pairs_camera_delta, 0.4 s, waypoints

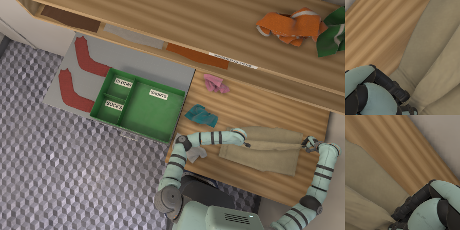R 793 180 1212, -8 47 88, 25 -85 47, 0, tips 12 28 105, 18 39 104, 4 42 106. L 357 147 1241, -11 59 80, -24 77 -60, 1, tips 14 -29 105, 18 -43 106, 2 -43 104. Base. Camera 2073, 0 -21 -98

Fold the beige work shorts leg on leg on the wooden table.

R: position x=+4 y=-5 z=+34 rotation rx=-2.9 ry=-0.6 rz=-1.1 grip=-1 thumb thumb_x=+5 thumb_y=+33 thumb_z=-16 index index_x=-4 index_y=-19 index_z=-11 middle middle_x=+1 middle_y=-12 middle_z=-6 | L: position x=+0 y=-1 z=+14 rotation rx=-4.4 ry=-1.7 rz=-0.6 grip=-1 thumb thumb_x=+4 thumb_y=-34 thumb_z=-18 index index_x=-3 index_y=+23 index_z=-12 middle middle_x=+2 middle_y=+8 middle_z=-5 | base forward=+0 left=+0 turn_left=+0.0
